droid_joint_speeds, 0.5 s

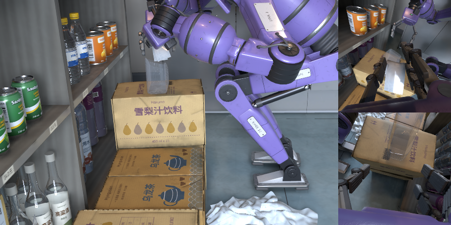R joints 62 67 -15 134 -92 80 -34, 486 -69 518, -8 55 -83, 99 16 0, 112. L joints 9 51 46 135 -58 71 -28, 441 219 623, 27 -88 -39, -78 -44 44, 42. Torso joints 25. Camera 197 1631 916, 14 -92 -36, -99 -13 -6

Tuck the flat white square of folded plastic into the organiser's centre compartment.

[0.00, 0.00, 0.00, 0.00, 0.00, 0.00, 0.00, 0.13, 0.57, -0.10, -0.73, 0.02, -0.12, -0.22, -0.28, 0.68, -0.001]
